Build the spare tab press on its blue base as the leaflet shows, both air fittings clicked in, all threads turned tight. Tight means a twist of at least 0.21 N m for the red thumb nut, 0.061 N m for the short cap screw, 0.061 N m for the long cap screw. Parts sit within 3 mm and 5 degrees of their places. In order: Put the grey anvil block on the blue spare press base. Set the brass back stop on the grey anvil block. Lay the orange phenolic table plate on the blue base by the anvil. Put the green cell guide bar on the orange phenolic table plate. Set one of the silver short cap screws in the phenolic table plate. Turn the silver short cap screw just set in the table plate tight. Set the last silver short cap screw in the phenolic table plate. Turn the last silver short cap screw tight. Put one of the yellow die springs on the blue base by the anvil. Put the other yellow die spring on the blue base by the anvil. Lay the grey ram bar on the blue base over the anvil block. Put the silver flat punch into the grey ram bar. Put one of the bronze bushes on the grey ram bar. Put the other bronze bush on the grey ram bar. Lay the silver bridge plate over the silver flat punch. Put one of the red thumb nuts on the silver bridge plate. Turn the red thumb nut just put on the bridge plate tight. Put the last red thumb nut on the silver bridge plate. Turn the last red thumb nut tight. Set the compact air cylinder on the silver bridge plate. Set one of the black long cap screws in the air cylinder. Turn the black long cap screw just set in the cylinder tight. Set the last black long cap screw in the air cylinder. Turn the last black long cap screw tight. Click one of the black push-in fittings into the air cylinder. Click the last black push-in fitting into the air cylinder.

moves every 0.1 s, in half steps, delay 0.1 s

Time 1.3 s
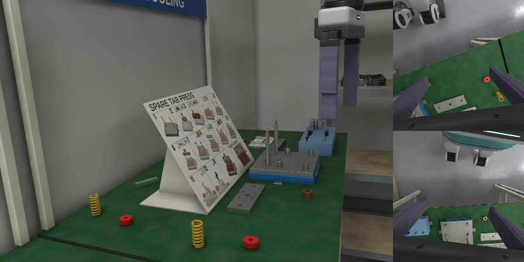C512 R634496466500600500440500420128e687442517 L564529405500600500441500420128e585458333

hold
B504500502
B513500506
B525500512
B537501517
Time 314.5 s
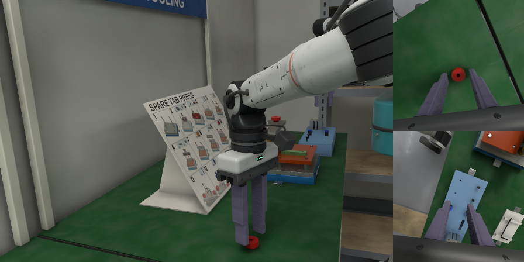C512 R610550553500600500402500521034e683491569 L521587401500600500430500429045e547497334

L500518500
hold
hold
hold
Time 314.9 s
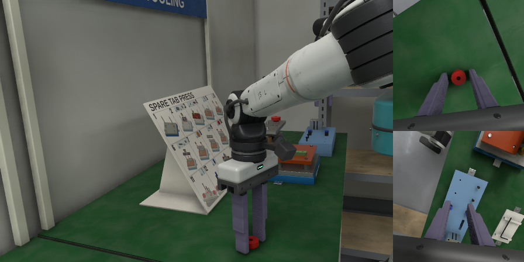C512 R610550553500600500402500521034e683491569 L521591401500600500430500429045e545497335

hold
L498500500500500500460
L500500500500500500460
L500500500500500500460
L500500500500500500468
L500498500
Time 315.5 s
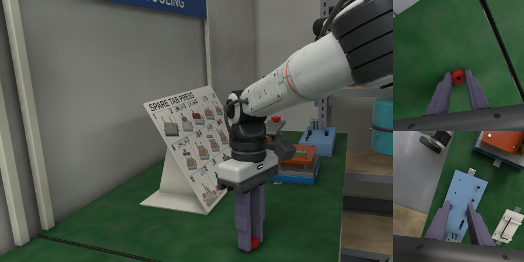C512 R610550553500600500402500521034e683491569 L521590401500600500430500429028e545497335

L500490504
L503478510500496500500
L510464529500486500500
L516454552500474498500
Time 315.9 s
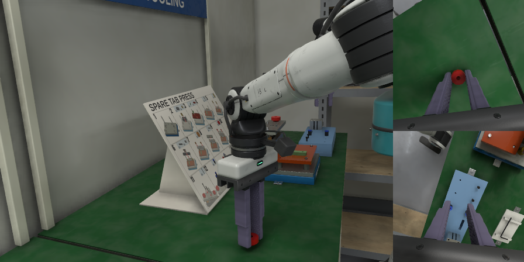C512 R610550553500600500402500521034e683491569 L521588402500600500431500428028e545497335

L521452578500464498500
L528454595500456500500
L530456603502452500500
L530456603502450500500e428494591
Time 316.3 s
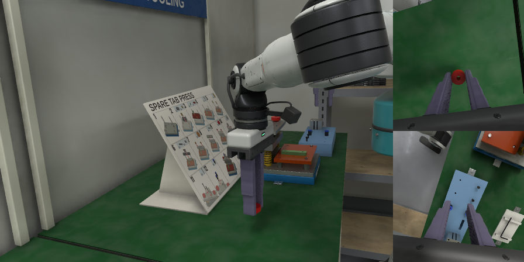C512 R610550552500600500402500521034e683491569 L525578418500600499452499412028e534498344

L530456603502448500500e433488601
L531456605502448500500e441486610
L532456603502450498500e453486612
Re502496500 L532454603502450498500e463480615
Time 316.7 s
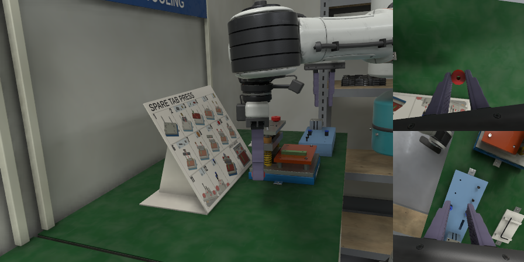C512 R610550553500600500402500521034e683491569 L532568440499600500488500401028e520497367

L530456603502450500500e473480614
Re500504500 L530456603502450500500e486476615
L530456603502450500500
L530456603500450500500
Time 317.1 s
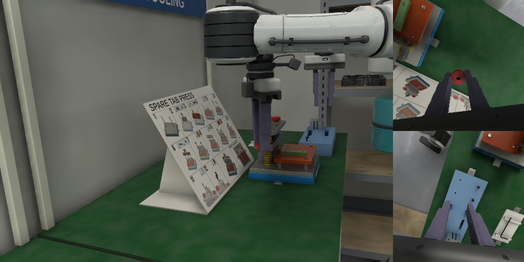C512 R610550553500600500402500521034e683490569 L539558463500600500525500403028e513492393

L530458603502450500500
L530466601502452500500
L524482586502458502500
L520500566502468502500e522490562
